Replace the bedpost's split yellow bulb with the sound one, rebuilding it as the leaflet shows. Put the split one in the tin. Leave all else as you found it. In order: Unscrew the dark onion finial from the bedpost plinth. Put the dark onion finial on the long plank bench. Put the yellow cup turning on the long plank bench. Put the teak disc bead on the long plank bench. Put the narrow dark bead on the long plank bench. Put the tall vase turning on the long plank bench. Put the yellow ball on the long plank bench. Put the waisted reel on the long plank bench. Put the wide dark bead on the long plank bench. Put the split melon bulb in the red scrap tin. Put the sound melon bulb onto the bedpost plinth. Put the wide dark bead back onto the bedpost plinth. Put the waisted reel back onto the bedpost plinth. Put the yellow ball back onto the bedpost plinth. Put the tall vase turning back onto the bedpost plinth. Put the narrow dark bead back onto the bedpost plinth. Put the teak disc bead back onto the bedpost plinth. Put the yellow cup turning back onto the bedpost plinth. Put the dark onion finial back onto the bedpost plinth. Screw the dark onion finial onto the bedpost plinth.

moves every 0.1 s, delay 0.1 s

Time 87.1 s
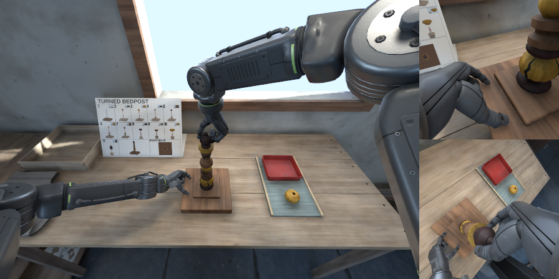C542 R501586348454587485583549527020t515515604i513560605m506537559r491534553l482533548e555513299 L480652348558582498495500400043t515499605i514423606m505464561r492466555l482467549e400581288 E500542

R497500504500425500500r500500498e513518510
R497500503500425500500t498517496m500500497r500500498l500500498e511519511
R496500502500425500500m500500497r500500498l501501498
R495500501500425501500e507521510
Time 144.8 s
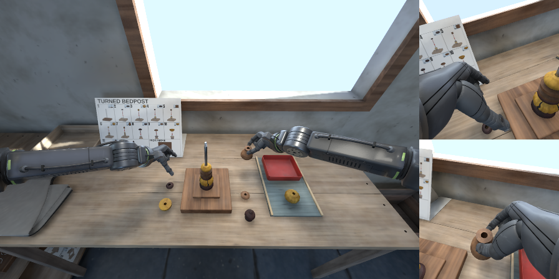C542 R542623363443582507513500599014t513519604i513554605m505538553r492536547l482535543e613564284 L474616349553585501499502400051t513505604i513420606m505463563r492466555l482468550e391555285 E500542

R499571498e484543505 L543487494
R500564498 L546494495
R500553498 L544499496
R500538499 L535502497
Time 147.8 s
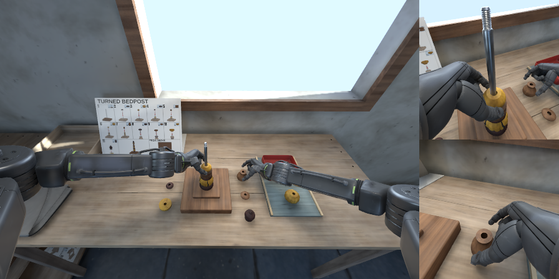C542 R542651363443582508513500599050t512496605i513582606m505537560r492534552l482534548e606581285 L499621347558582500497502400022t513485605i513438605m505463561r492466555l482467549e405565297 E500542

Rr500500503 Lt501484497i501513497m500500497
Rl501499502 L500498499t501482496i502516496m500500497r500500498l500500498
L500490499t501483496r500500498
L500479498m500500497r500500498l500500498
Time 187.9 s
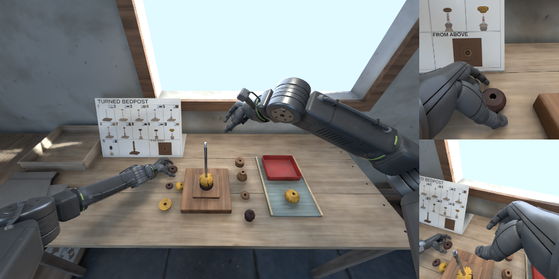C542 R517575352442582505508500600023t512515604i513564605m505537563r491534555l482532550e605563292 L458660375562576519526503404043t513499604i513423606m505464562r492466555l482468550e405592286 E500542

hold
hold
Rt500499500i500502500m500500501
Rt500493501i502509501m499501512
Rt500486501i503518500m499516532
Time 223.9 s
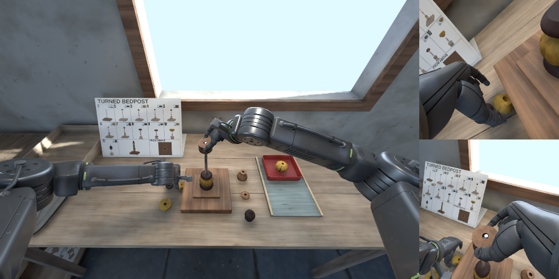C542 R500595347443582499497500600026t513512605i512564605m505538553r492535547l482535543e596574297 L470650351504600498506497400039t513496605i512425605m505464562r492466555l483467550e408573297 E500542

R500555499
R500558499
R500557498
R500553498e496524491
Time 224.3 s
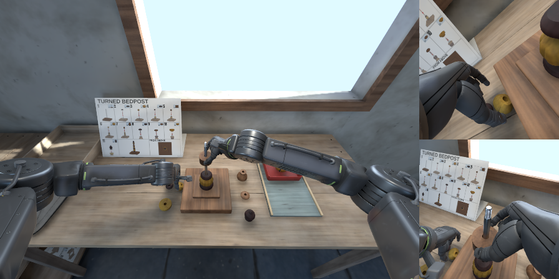C542 R500611348443582499497500600026t513512605i512564605m505538553r492535547l482535543e595583293 L470649351504600498506497400039t513496605i512425605m505464562r492466555l483467550e408573297 E500542

R500541498
R500528499
R500515498
hold
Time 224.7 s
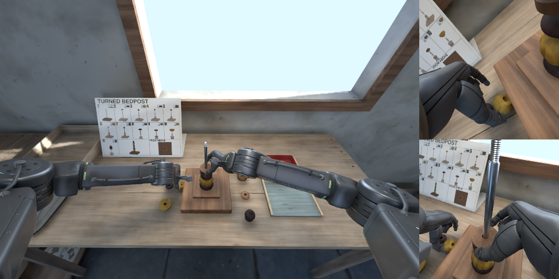C542 R500625347443582499497500600026t513512605i513564605m505538553r492535547l482535543e595588291 L470649351504600498506497400039t513496605i512425605m505464562r492466555l483467550e408573297 E500542

Rt500515498r500501499
hold
hold
R500499499t500508499i501493499 L500509497t500496500i500505500
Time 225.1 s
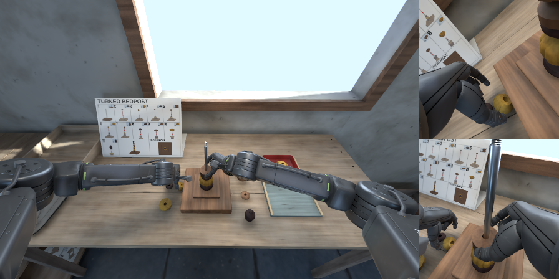C542 R500626347443582499497500600026t512512605i513564605m505538553r492536547l482535543e595588291 L470650351504600498506497400039t513496605i512426605m505464562r492466555l483467550e408573297 E500542

R500498499t501500500i500499500r500499500 L500518496e505507501
R500499500t500499500i500501500 L500522496i500505500
Rt500498500i500501500 L501520497t500497500i500505500
Rt500498500i500502500 L501513498t500497500i500505500
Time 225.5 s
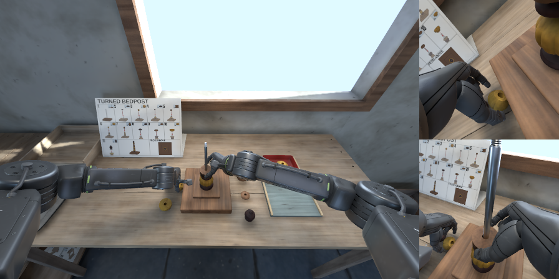C542 R500626347443582499497500600029t512510605i512566605m505538553r492535547l482535543e594588291 L470656351504600497506497400032t513492605i512432605m505464562r492466555l483467550e409576297 E500542

R500499499t500497500i500502500 L500507499t500497500i500505500
Rt500493500i500508500m500499503r500500503l500499502 Lt500496500i500505500
Rt500488500i500513500m500500505r500499503l500498505 L500501499t500496500i500505500
Ri500513500m500500505r500499506l500499503 Lt500496500i500506500
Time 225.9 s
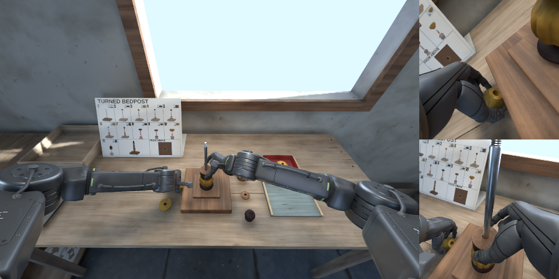C542 R500626347443582499497500600044t512500605i512577606m505537557r492534550l482533546e594588291 L470658351504600498506497400025t513488605i512438606m505464562r492466555l483467550e410577297 E500542

Rm500500505 Lt500499500i500502500
Rm500499504r500500502l500500501 Lt501494499i501506499m500500499r500500499l500500499
Rr500500502 Lt500490499i501509498m500500497r500500497l500500498
Rm500500502
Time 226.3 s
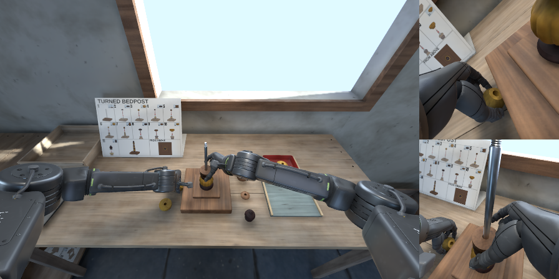C542 R500626347443582499497500600050t512497605i512582605m505536561r492534553l482533547e594588291 L470658351504600498506497400023t513487605i513439605m505464561r492466554l482467549e410577297 E500542

Rr500500502l501500501 Lt500489498i501510498m500500497l500500498
Rl501500501 Lm500500497r500500498l501500498
Rr500500501l500500501 Lr500500498
R503495499t500505500i500495500l500500502 L499494499t501491499m500500497r500500498l500500498
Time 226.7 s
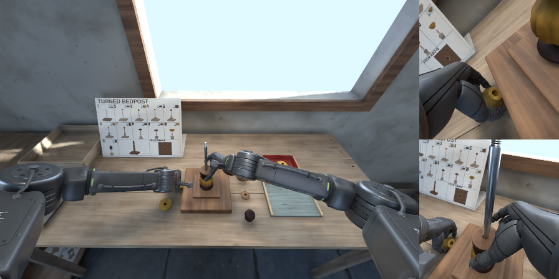C542 R500625347443582499497500600050t512497605i512582605m505537562r492534555l482533548e594588291 L470658351504600498506497400022t512486604i512440605m505464557r492467551l483467546e410577297 E500542

R507489499 L498486499
R518485501500501500500i500496500 L497471499m500500497r500500498l500500498
R531485505500502500500t500502500i500498500 L497454498
R544492510500503500500t500507500i500493500m500500498r500500498l500500499 L499443499e488469500
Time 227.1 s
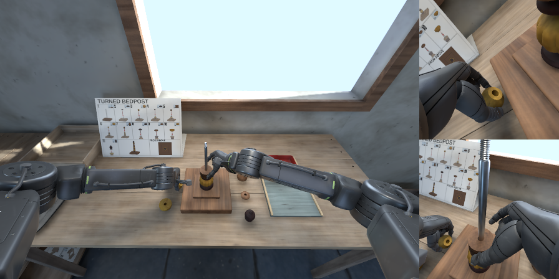C542 R505622348443582499498500600043t512502605i512577605m505537562r492534555l482533550e598585290 L469650351504600498506498400022t513486604i513440605m505464554r492467550l482467545e407573297 E500542

R554503515500505500500t500501500i500499500m501500500r499500500l500500501 L501442498500501498500m500499499r500499498l500499499e487469498
R559512520500506500500t500505500i500495500m500500499r500500499l500500499 L502450498500501493500e485474494
R561517521500507500500t500497500i500503500m500500501r500500501l500500501 L501461499499502486500
R561520521500507500500 L501465499499502481500
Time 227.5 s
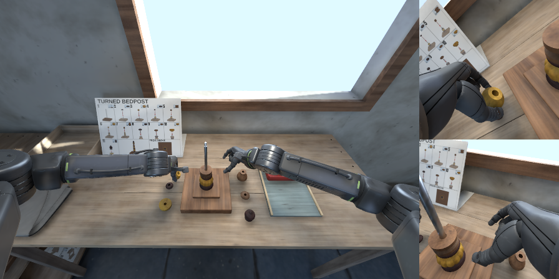C542 R523624354443582503504500600036t512506605i512573606m505537562r492534555l482533549e607582283 L470633350511599498504497400022t513486604i513440605m505463553r492466548l482466544e401564295 E500542

R560522521500508500500 L501460499500502478500m500499500r499499499l500499499
R554528519500508500500e511498488 L503454498500503477500
R545538516e504503494 L504450498500503476500
R533542511 L504450499500503476500
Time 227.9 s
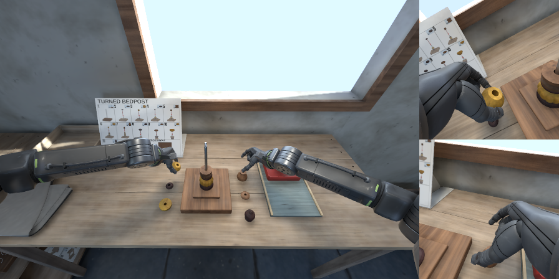C542 R543635362443582507513500599041t512502605i512576606m505537562r492534555l482533550e612581279 L472617350538592496500496400023t513486604i513440605m505462553r491465547l482465543e394561288 E500542

R520538506 L504451499500503476500
R509527502 L504456499500503476500e485490483
L503463498500503476500
R500506499 L503469498500503476500
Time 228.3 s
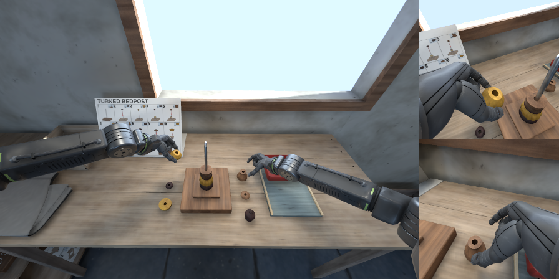C542 R547643363443582507513500599042t512502605i512576606m505537562r492534555l482533550e611584278 L474603350559581494496496400023t513486604i513440605m505462553r491465547l482465543e388557282 E500542

L503473499500502476500
L505473499500502478500
L507472499500502480500
L515466498500501485500
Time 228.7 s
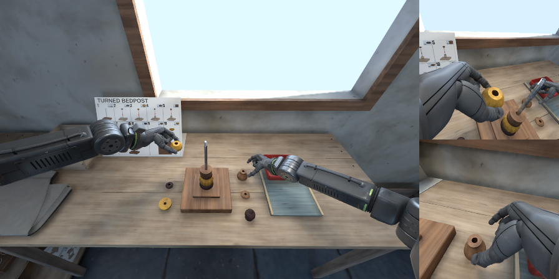C542 R547643363443582508513500599042t512502605i512576606m505537562r492534555l482533550e611584278 L476592350579561492492497400023t513486604i513440605m505462553r491465547l482465543e386557278 E500542

L527460497
L534462496
L535472496e514489520
L526485497e512492516
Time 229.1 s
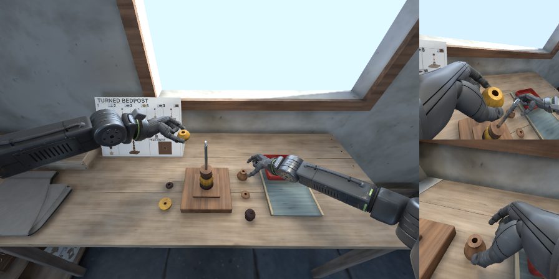C542 R547644363443582508513500599042t512502605i512576606m505537562r492534555l482533550e611584278 L485582349582557492492497400023t513486604i513440605m505462553r491465547l482465543e388555282 E500542

L515493497
hold
L502499498
hold
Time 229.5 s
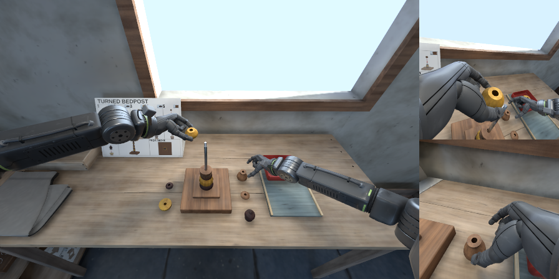C542 R547644363443582508513500599042t512502605i512576606m505537562r492534555l482533550e610584278 L489581349582557492492497400023t513486604i513440605m505462553r491465547l482465543e390554284 E500542

hold
L511500498499500501500
L522502497497500501500
L529504496
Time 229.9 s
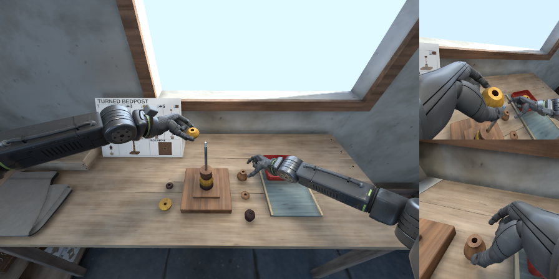C542 R547644363443582508513500599042t512502605i512576606m505537562r492534555l482533550e611584278 L493581348581558491492495400023t513486604i513440605m505462553r491465547l482465543e392554287 E500542

L528507497498500501500
L520508497
L510509498
L503509498
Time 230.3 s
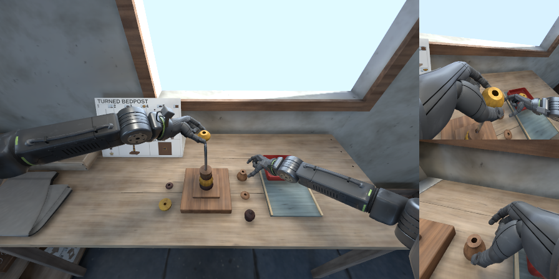C542 R547644363443582508513500599042t512502605i512576606m505537562r492534555l482533550e610584278 L499584348581558490492494401023t513486604i513440605m505462553r491465547l482465543e396556291 E500542

L500510498
L499512499
L500514499
L500516499
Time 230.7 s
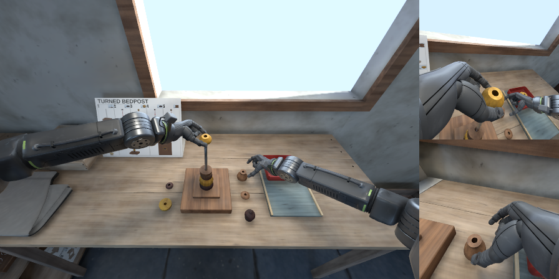C542 R547644363443582508513500599042t512502605i512576606m505537562r492534555l482533550e610584278 L500589348581558490492494401023t513486604i513440605m505462553r491465547l482465543e397559291 E500542

L500517499
L499520499
L499523499e501510500
L500531498e503513501
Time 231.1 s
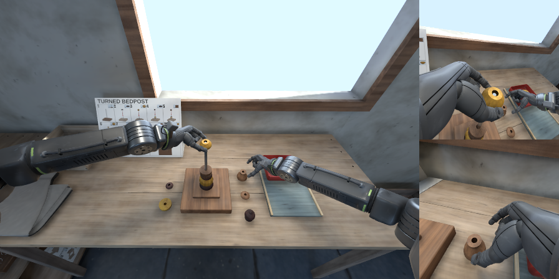C542 R547644363443582508513500599042t512502605i512576606m505537562r492534555l482533550e610584278 L499596348581558490492494401023t513486604i513440605m505462553r491465547l482465543e397562291 E500542

L500539498e504520500
L500545498
L500547499
L500545499
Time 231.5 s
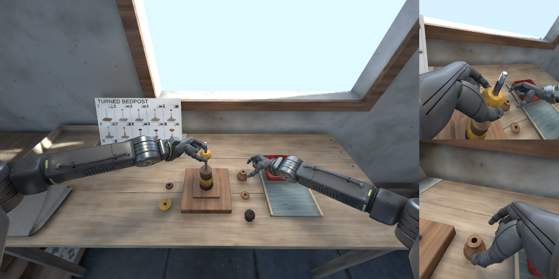C542 R547644363443582508513500599042t512502605i512576606m505537562r492534555l482533550e610585278 L499608348581558490492494401023t513486604i513440605m505462553r491465547l482465543e398570291 E500542

L500541499
L500532498
L500523498
L499513499
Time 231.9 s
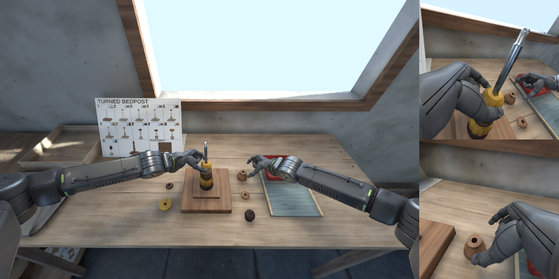C542 R547645363443582508513500599042t512502605i512576606m505537562r492534555l482533550e610585278 L500621348581558490492494401023t513487604i513440605m505462553r491465547l482465543e400578290 E500542

hold
hold
hold
R491508500t500501500i500498500 L500499499t500493499i501507499r500499500
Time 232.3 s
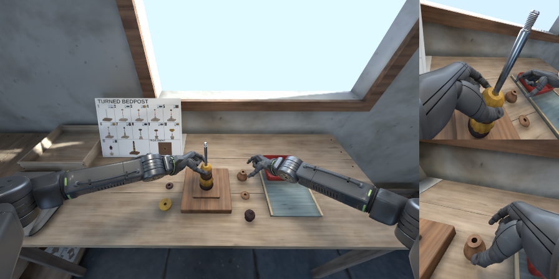C542 R547645363443582508513500599042t512502605i512576606m505537562r492534555l482533550e610585278 L499622348581558490492494401023t513487604i513440605m505462553r491465547l482465543e400579290 E500542

R484516501t500507500i500493500 L500498499t500498500i500502500
R483520501t500511500i500489500 Lt500501500i500499500r500501500
R488518500t500510500i500489500 L500499499t500501500i500499500r500501500
R494511499t500509500i500489500 Lt500502500i500498500
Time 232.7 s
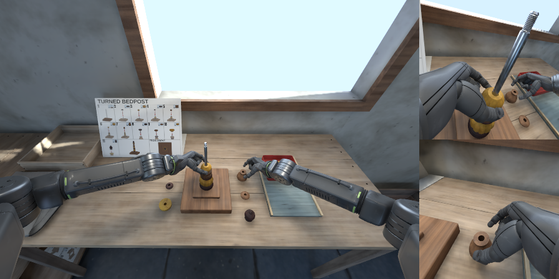C542 R542651363443582507513500599025t512512605i512564606m505537562r492534555l482533550e607589280 L500622348581558490492494401026t513488604i512438605m505462553r491466547l482465543e400578289 E500542

Rt500509500i500487500 L500499498t500502500i500498500
Rt500508500i500491500 Lt500505500i500493500m500500501r500500501l500500501
Rt500510500i500493500 Lt500510500i500488500m500501505r500500503l501502502
Rt500503499i501495498 Lt500512500i500485500m500500505r500499504l500502504
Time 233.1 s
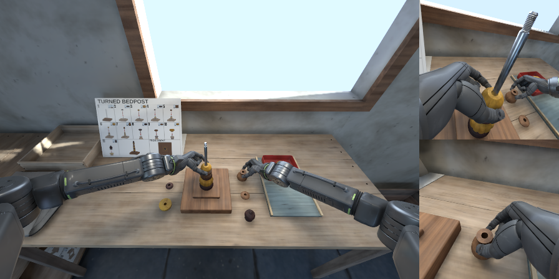C542 R542652363443582508513500599015t512519605i512556606m505537562r492534555l482533550e606590280 L499622348581558490492494401034t513493605i512431606m505462554r492466548l482466544e400578290 E500542

Rt501508497i502488496m500500498r500500498l501500498 Lt500508500m500500505r500501505l500501503
Rt501514496i503482494m500500497 Lm500500504r500501503
Rt501516496i502484495r500500497 Lm500501504r500500502l501500501
R499494499t502518496m500500497l501500498 L496496499t500495500i500504500m500501503r500500503l501500503
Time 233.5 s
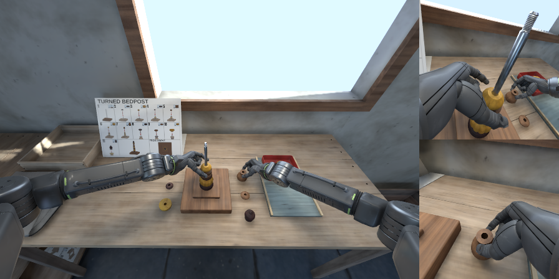C542 R542652363443582508513500599014t512518604i513553605m505537560r492534553l482533548e606590280 L499622348581558490492494401047t513501605i512421606m505463561r492466553l482467547e400578289 E500542

R499486499t502518495r500500498 L490492500t500495500
R499471499i503485495m500500497r500500498l500500498 L481489501500500501500i500504500
R499454499r500500498l500500498 L472491502500500503500t500496500i500504500l500500501
R498440497 L465497503501499508500t500496500i500504500e485474494
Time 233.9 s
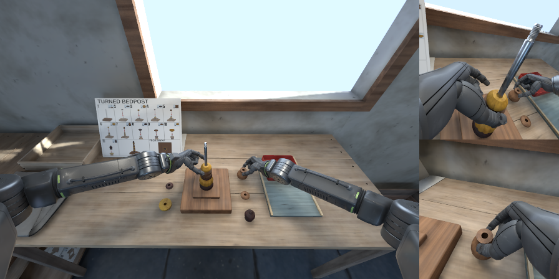C542 R542642363443582508514500599013t513519604i514554605m506537556r492534551l482533546e608587280 L493619349580560490492494400038t513495605i512427606m505464562r492466555l482467550e397574288 E500542

R495432494t501516496i502484494m500500498r500500498l500500498e515470502 L462507503501497514500t500496500e488479494
R492430491500498500500e513469502 L460516503502496518500i500503500e490486494
R488430488500496500500e510469503 L459522503502495521500t500492500i501508500m500500498r500500498l500500499e492491494
R484432485500495500500m500500498r500501498l500501499e507472504 L458525503502495522500t500499500i500501500m500500501r500499500l500500501
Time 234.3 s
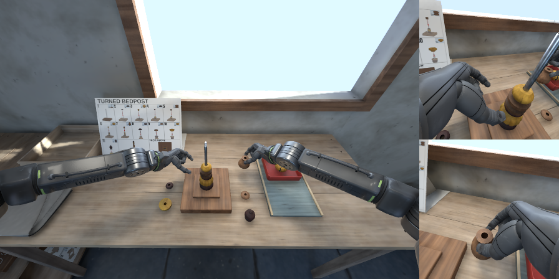C542 R539619361443582507512500599014t513519604i513554605m506537555r492533549l482533544e613577280 L479624350567574495498495400029t513489605i513433606m505463561r492466555l482467549e393568286 E500542

R481433482500494500500e504474505 L457527504502495523500t500501500i500498500m500500501r500500501
R479433481500493500500e501476507 L461525504502495523500r500500501l500500501
R478433480500493500500e500474508 L468521503502495523500
R475435480500492500500 L474518502502495521500
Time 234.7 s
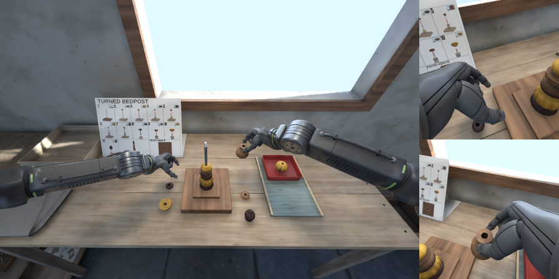C542 R533600356443582504506500600014t513519604i513554605m506537553r492534548l482534543e614569281 L467632352548588499504497400033t513492605i513430606m505463563r492466556l482467551e392567284 E500542

R472436480500492500500t502517496m500501499r499501499l500501499 L478517502502496519500
R467441481499493500500 L478525502501497515500
R459447483 L477538502
R457459486 L480544501
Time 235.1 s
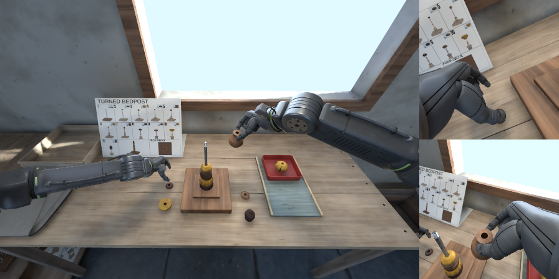C542 R522580350443582499498500600014t513519604i513553605m506538552r491535547l482535543e610561287 L459641353532595502507500400033t513492605i513429606m505463563r492466556l482467550e392570285 E500542

R461473491 L486540500
R472486494 L492528499
hold
L500506499
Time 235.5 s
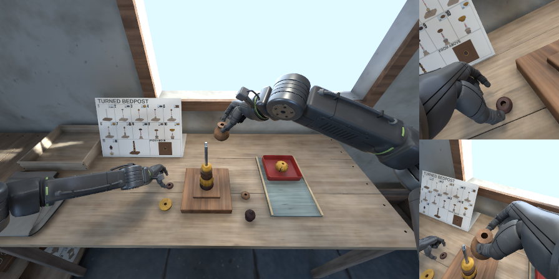C542 R512573348443582498497500600014t513519604i513553605m506538552r491535547l482535543e604558293 L456652353531595502508500400033t513492605i513429606m505463563r492466556l482467550e394575284 E500542

hold
L501500499
hold
hold
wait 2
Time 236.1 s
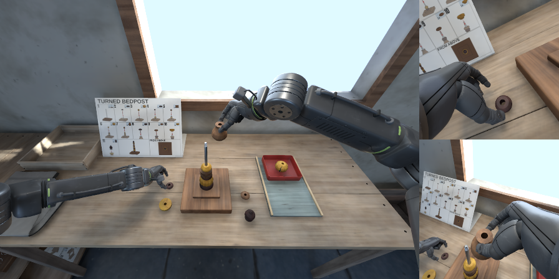C542 R512573348443582498497500600014t513519604i513553605m506538552r491535547l482535543e604558294 L456652353531595502508500400033t513492605i513429606m505463563r492466556l482467550e394575284 E500542

R501500499
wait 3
R489500499
R478501499e485498512
R470503499
R470505499
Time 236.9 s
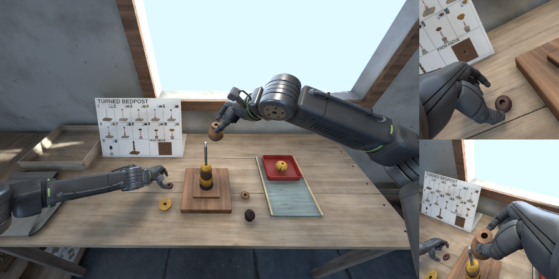C542 R506574348443582498497500600014t513519604i513553605m506538552r491535547l482535543e600558297 L456652354531595502508500400033t513492605i513429606m505463563r492466556l482467550e394575284 E500542

R479507498
R489509498
R497509498
R500510498
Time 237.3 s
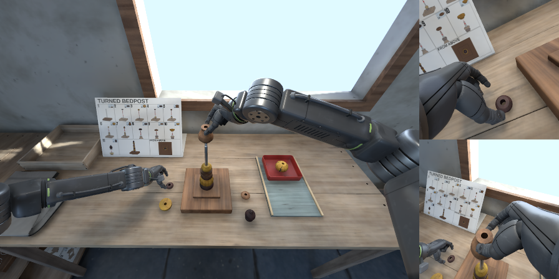C542 R501577348443582498497500600014t513519604i513553605m506538552r491535547l482535543e596559299 L456652353531595502508500400033t513492605i513429606m505463563r492466556l482467550e394575284 E500542

R501511499
R501513499
R501516499
R501518499
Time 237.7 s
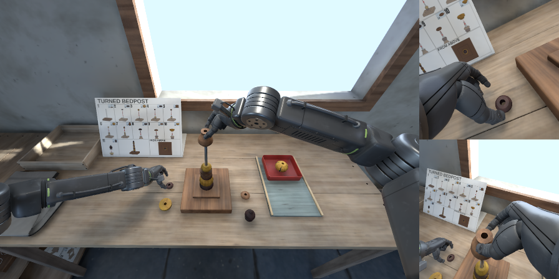C542 R501582348443582498497500600014t513519604i513553605m506538552r491535547l482535543e596562299 L456652353531595502508500400033t513492605i513429606m505463563r492466556l482467550e394575284 E500542

R500519499
R500522499
R500533499e500516497
R501544499e501521495
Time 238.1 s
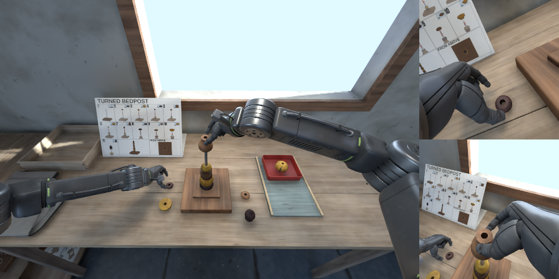C542 R501591348443582498497500600014t513519604i513553605m506538552r491535547l482535543e597566298 L456652353531595502508500400033t513492605i513429606m505463563r492466556l482467550e394575284 E500542

R501548498e501523494
R501544498
R500533498
R500522498
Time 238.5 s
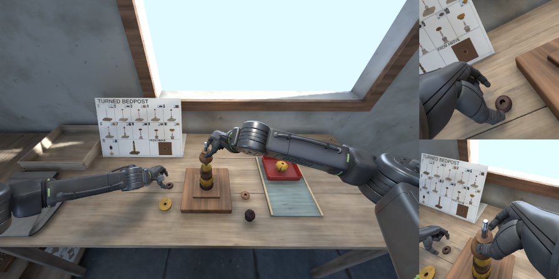C542 R501604348443582498497500600014t513519604i513553605m506538552r491535547l482535543e597573296 L456652353531595502508500400033t513492605i513429606m505463563r492466556l482467550e394575284 E500542

R500511498
hold
R501501499
hold
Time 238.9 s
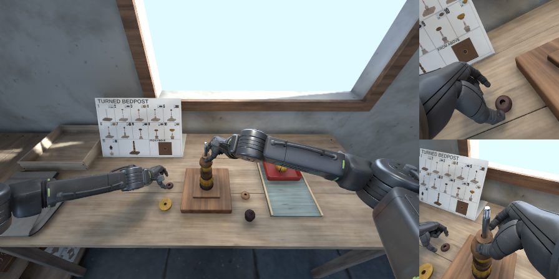C542 R501607348443582498497500600014t513519604i513553605m506538552r491535547l482535543e597575296 L456652353531595502508500400033t513492605i513429606m505463563r492466556l482467550e394575284 E500542

hold
hold
R500498499t500509498i501492498 L504509498t500495500i500504500
Rt499500500i500499500 L508519498e510511506
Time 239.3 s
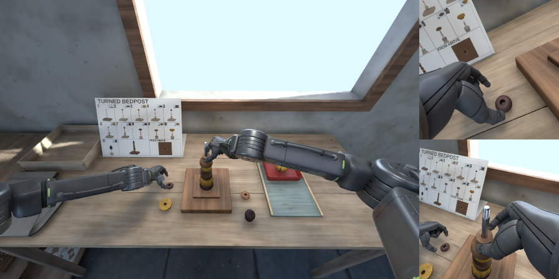C542 R501607348443582498497500600014t513519604i513554605m506538552r491535547l482535543e597575296 L456653353531595502508500400032t513491605i513430606m505463563r492466556l482467550e394576285 E500542

Rt500499500i500501500 L508523498t500495500i500504500e512514507
R501500499t500498500i500501500 L506520499t500496500i500505500e510512505
R501500499i500502500 L503513498t500496500i500505500e507510503
R501499499t500498500i500502500 Lt500496500i500506500e504505502
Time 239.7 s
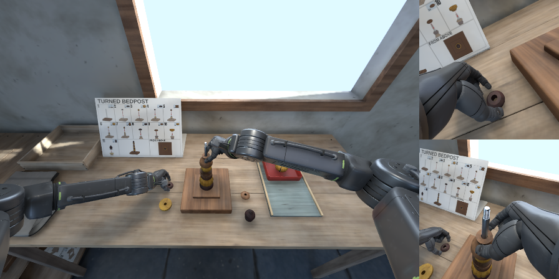C542 R501607348443582498497500600018t513516605i513556605m506538552r491535547l482535543e597575296 L458660353531595502508500400022t513485605i513437606m505463563r492466556l482467550e397580286 E500542

Rt500493500i500510500m500499504r500500501l500499503 Lt500496500i500506500
Rt500488500i500515500m500498506r500499505 Lt500496500i500506500
R500499499i500514500m500498506r500499504l501498505 Lt500495500i500506500
Rt500495500m500500505l500500503 Lt500497499i500504499
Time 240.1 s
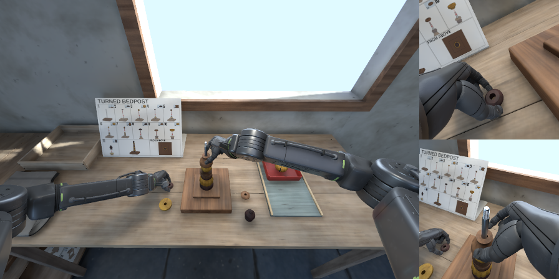C542 R501606348443582498497500600035t513505605i513571606m506536558r491534551l482533547e597575296 L458660353531595502508500400018t513483605i512441606m505463563r492466556l482467550e397580286 E500542

Ri500504500m500501504r500500504l500500502 Lt500492498i501509497m500500498r500500498l501500498
Rl500500501 Lt500491498i501510497m500500497
Rm500500502r500500504l501500501 Lt500490498r500500497l501500498
Rr500500502l501500501 Lt500492499i501507499m500500497l501500498
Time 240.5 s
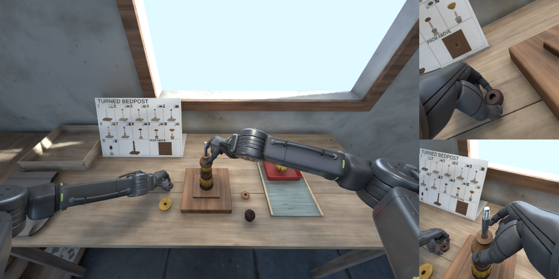C542 R501606348443582498497500600037t513505605i513573606m506536562r491534555l482534549e597575296 L458660353531595502508500400018t513483604i512442605m506463559r492466553l483467548e397580286 E500542

Lt500495499i501505499m500500497r500500498l500500498
Rl500500501 Li501504499r500500498l500500498
R503496499t500502500i500498500l500499501 L501495500m500500498
R507490499t500507500i500494500m500500498r500500498l500500499 L501487500m500500499r500499499l500499499
R514487499t500501500i500499500m499500500r501500500l501500501 L501472499
